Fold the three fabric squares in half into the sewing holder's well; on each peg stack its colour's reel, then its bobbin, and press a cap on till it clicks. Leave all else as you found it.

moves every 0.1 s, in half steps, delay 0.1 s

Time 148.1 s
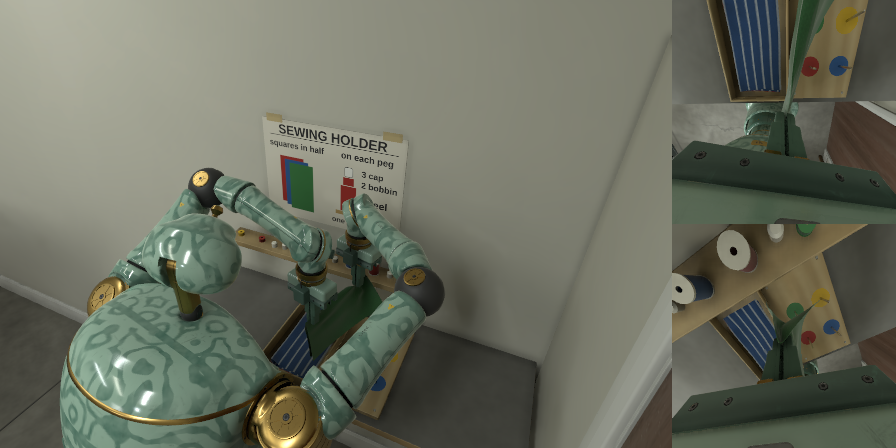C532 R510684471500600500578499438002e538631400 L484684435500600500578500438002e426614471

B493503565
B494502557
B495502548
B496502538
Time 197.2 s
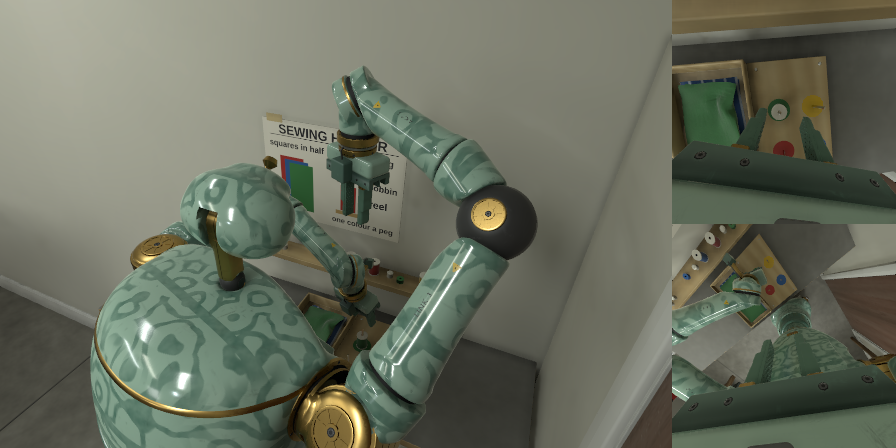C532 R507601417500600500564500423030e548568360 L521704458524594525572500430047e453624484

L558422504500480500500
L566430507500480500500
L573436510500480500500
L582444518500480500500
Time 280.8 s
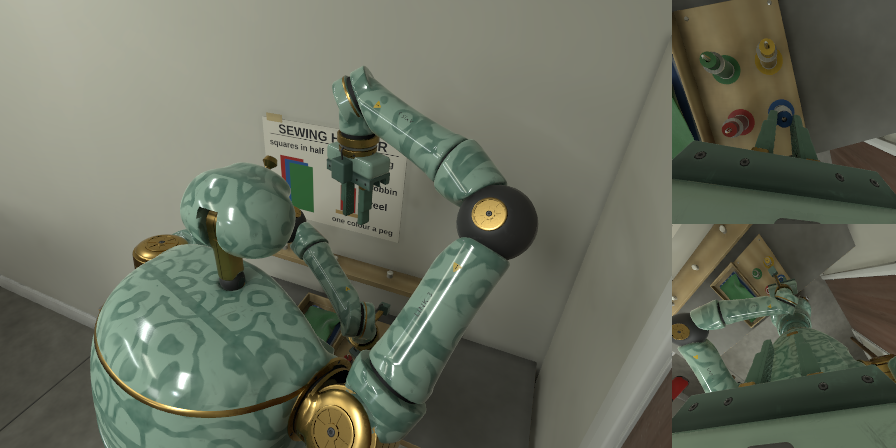C532 R508601417500600500564500423030e548568360 L526717428527594521562500422020e471638470

L498504500
L498502500
hold
hold
hold
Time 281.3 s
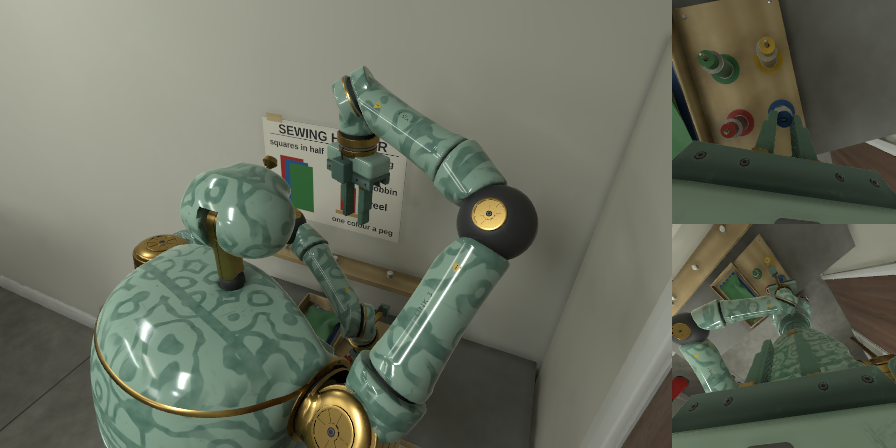C532 R508601417500600500564500423030e548568360 L526718428527594521562500422019e471639470

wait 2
L500500500
L500504500
L498506500
L498508498
L500510498
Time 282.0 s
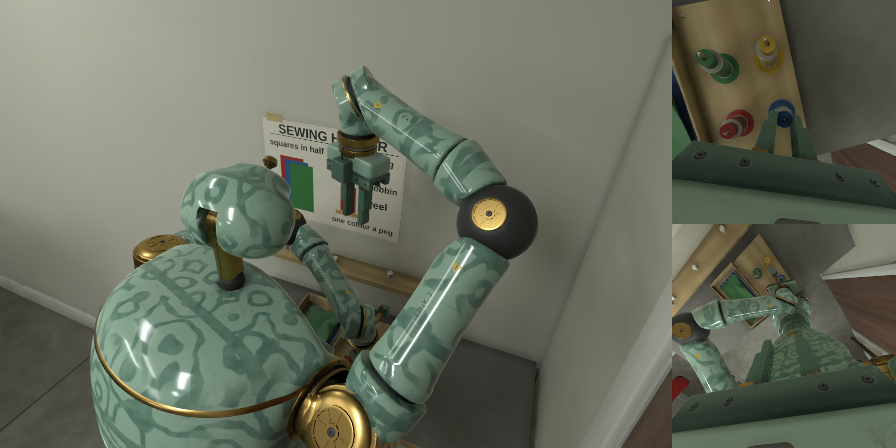C532 R508601417500600500564500423030e548568360 L526718428527594521562500422019e470640470

L500510500
L498508500
L498506500
L500506500
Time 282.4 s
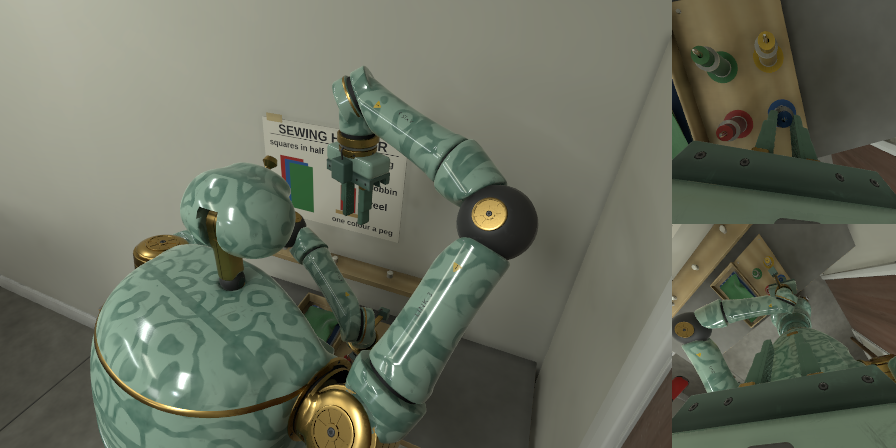C532 R508601417500600500564500423030e548568360 L526721428527594521562500422019e470641470

L500504498
hold
hold
L498500500500500500513
hold
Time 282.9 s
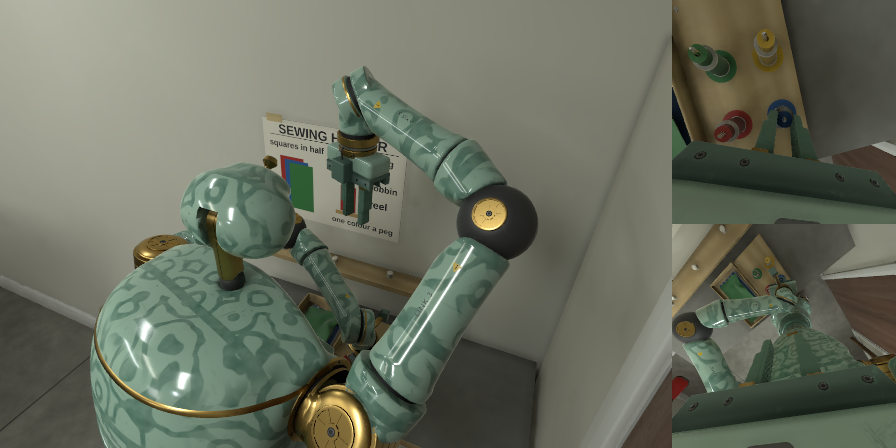C532 R508601417500600500564500423030e548568360 L526721428527594521562500422019e471642470

hold
L500498500
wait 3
L500492500
L500482498
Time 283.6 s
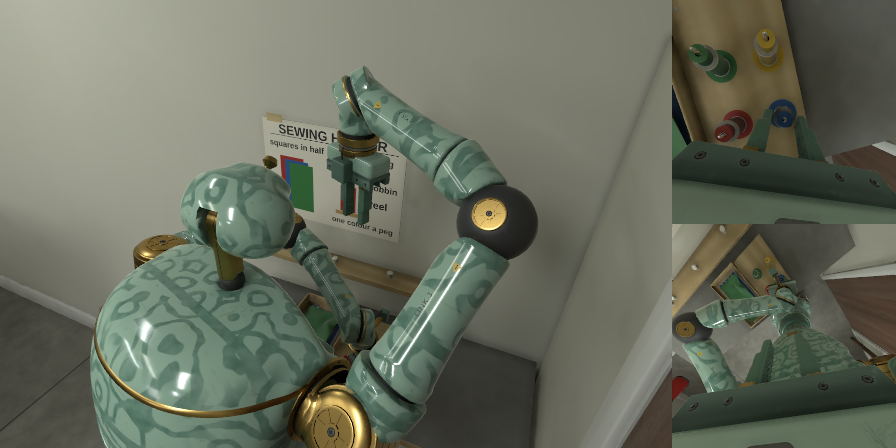C532 R508601417500600500564500423030e548568360 L526721428527594521562500422032e470642470

L500474498
L498468498
L498456498
L500444502
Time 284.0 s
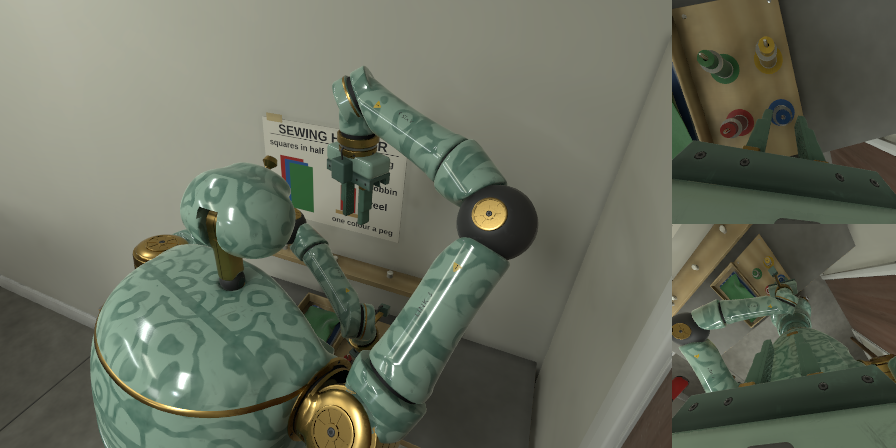C532 R508601417500600500564500423030e548568360 L526717428527594521562500421032e471639470

L501430516500492500500
L504420537500484500500
L506422558500478500500
L508430574500476500500
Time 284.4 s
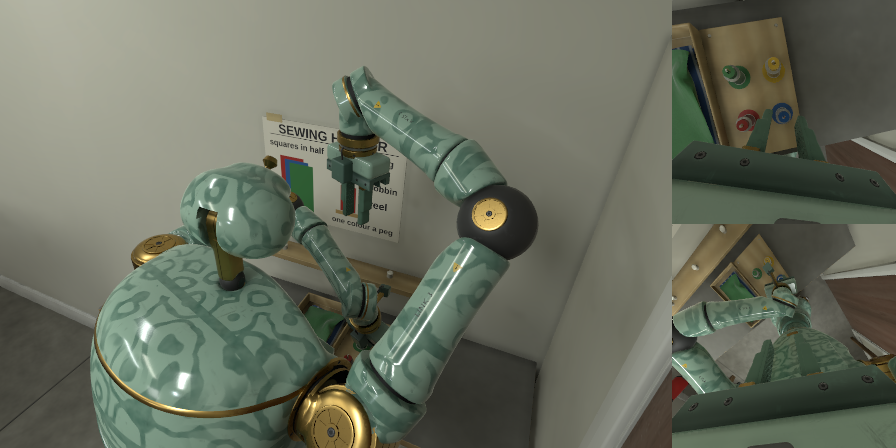C532 R508601417500600500564500423030e548568360 L527702431526594523566500425032e469628473

L511444581500476502500
L515454582500476502500
L518462586500478500500
L519468592502480500500
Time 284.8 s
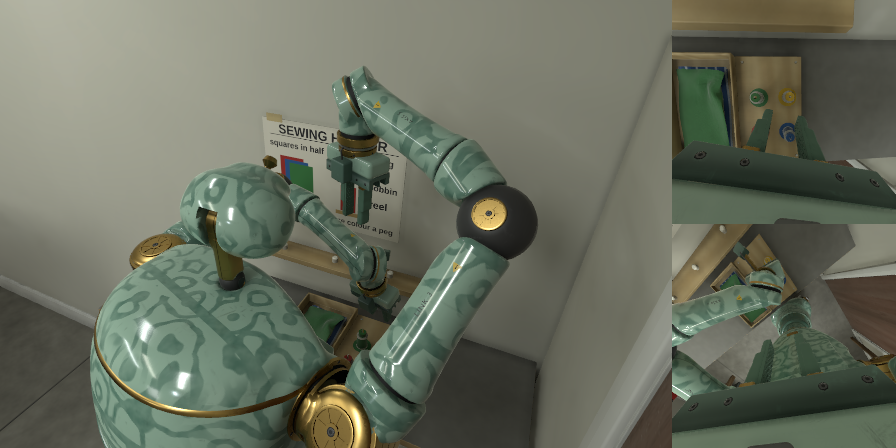C532 R508601417500600500564500423030e548568360 L529690448521594526578500438032e463619478

L519472594502482500500
L521478595500482500500
L520488587500484500500
L520498576502488500500
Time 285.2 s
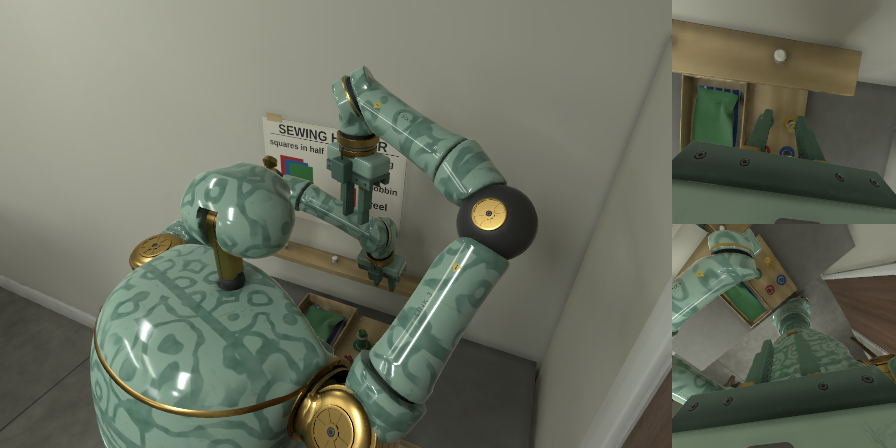C532 R508601417500600500564500423030e548568360 L534684468517594529586500450032e459618480

L517506558502492498500
L513514543
L509516530500498498500
L508512524500498500500
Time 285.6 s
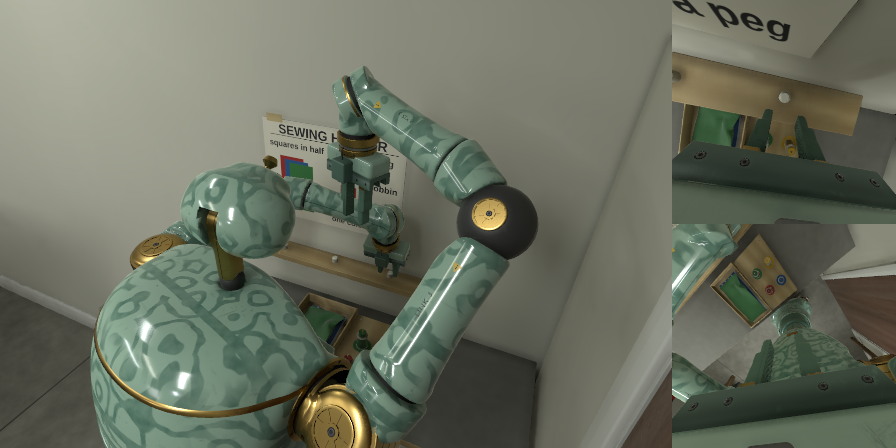C532 R508601417500600500564500423030e548568360 L538685481515594530589500455032e459621480

L506510515502498500500
L504508511
hold
hold
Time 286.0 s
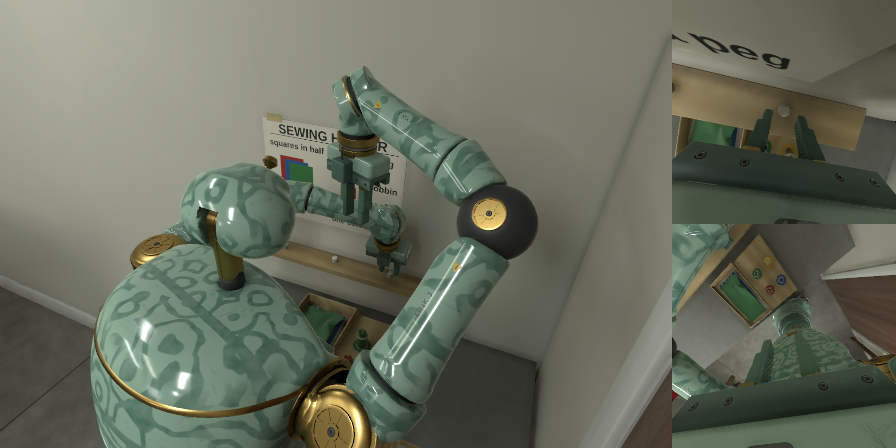C532 R508601417500600500564500423030e548568360 L539687486514594531590500457032e460623480

hold
L500500502
L501504504
L501510506
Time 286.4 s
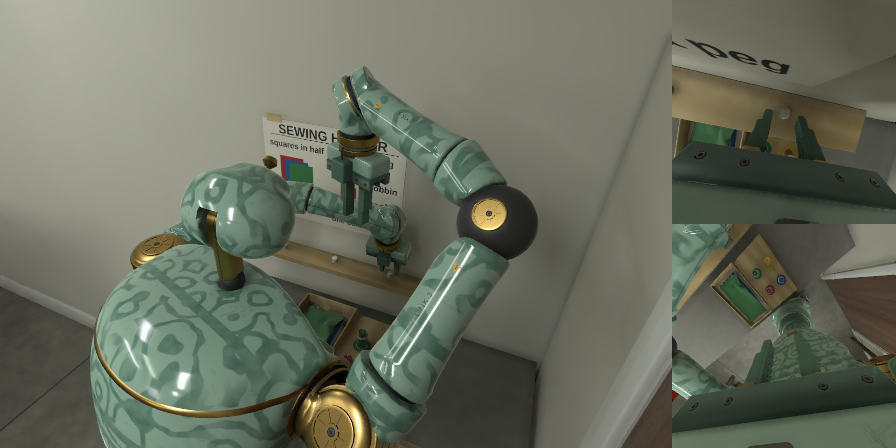C532 R508601417500600500564500423030e548568360 L539688486515594531590500456032e460623480

L501514504
L501514504
L501514504
L501510504
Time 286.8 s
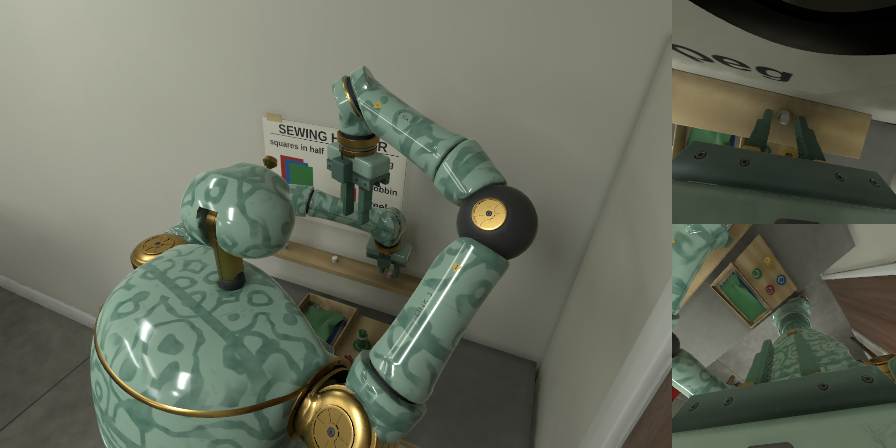C532 R508601417500600500564500423030e548568360 L540691487515594531590500457032e461625480

L502508502
hold
hold
hold
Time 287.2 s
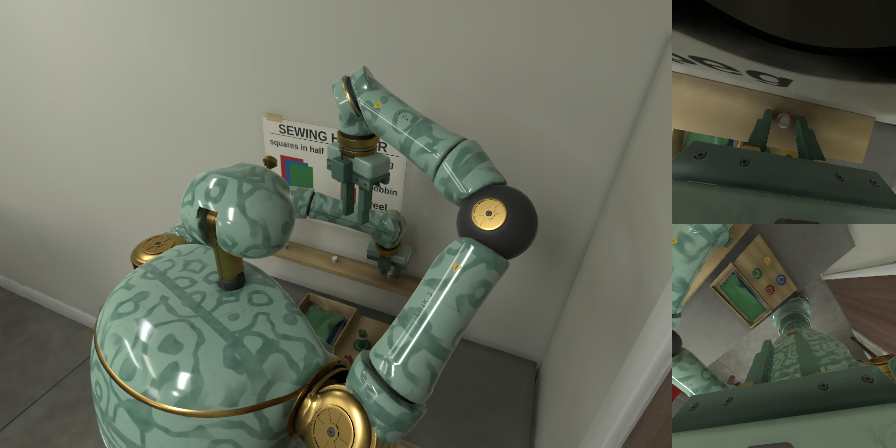C532 R508601417500600500564500423030e548568360 L540692488515594531590500456032e461627479

L498500500500500500492
hold
L500500500500500500492
hold
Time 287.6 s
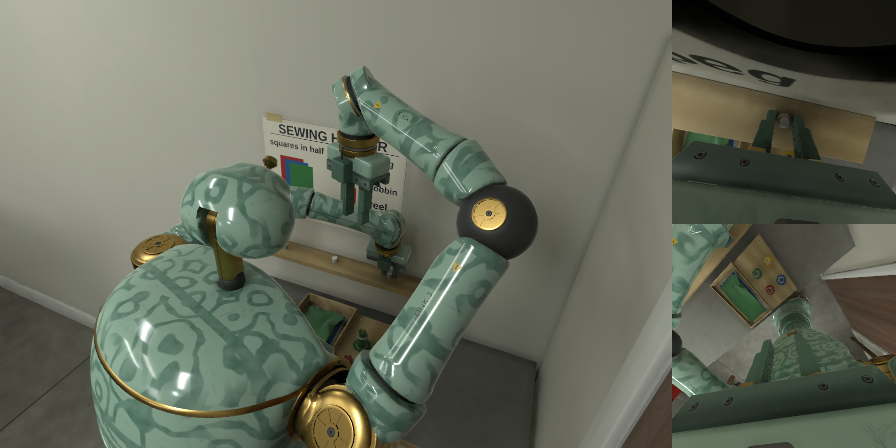C532 R508601417500600500564500423030e548568360 L540692488515594531590500456017e461627479

L500498498500500500492
hold
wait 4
L498490498
L498482498
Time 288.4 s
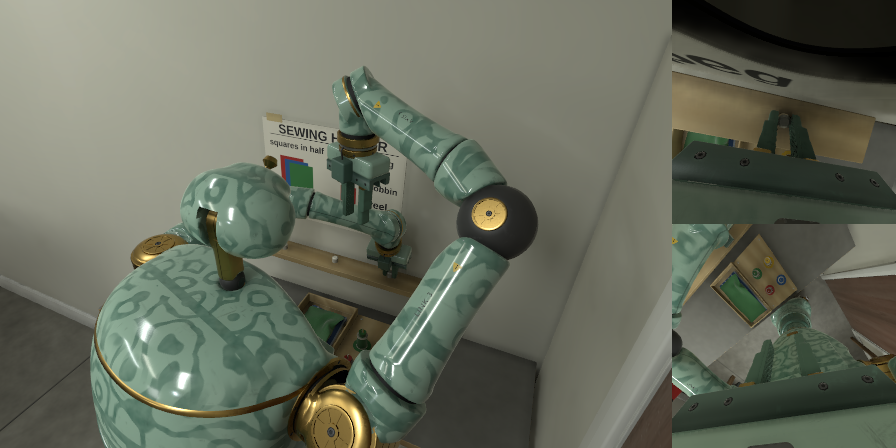C532 R508601417500600500564500423030e548568360 L540692488515594531590500456017e461627479

L495478493
L492480485
L487484467
L480490448
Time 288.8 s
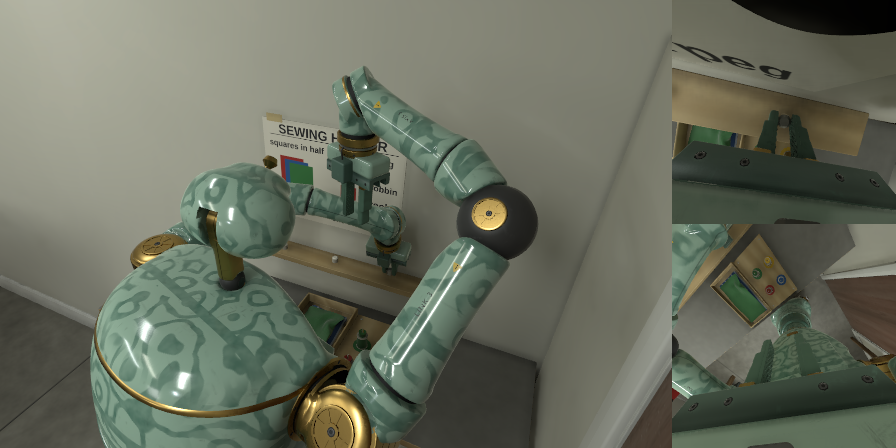C532 R508601417500600500564500423030e548568360 L539688486515594531590500456017e460624480

L478498425500508500500
L483508410498518500500
L495526412498526502500
L507544420500530502500
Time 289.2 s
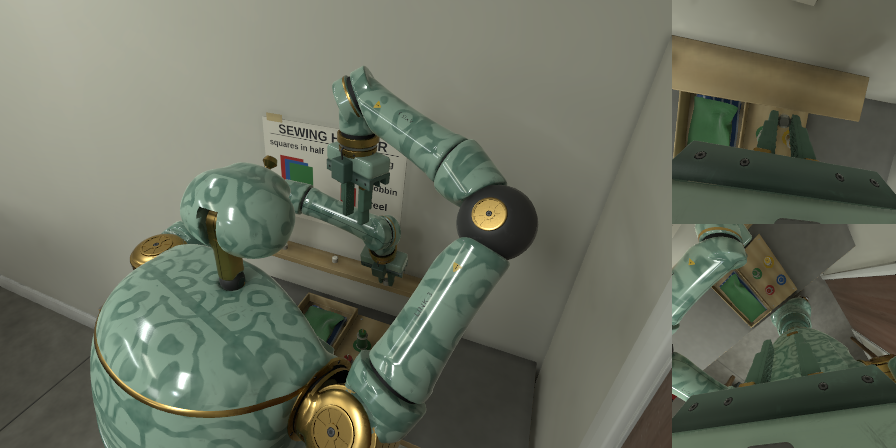C532 R508601417500600500564500423030e548568360 L536688474516594531588500453017e459622480

L514564429500532500500
L516574440500530500500
L512566455498522500500
L505550468498514498500
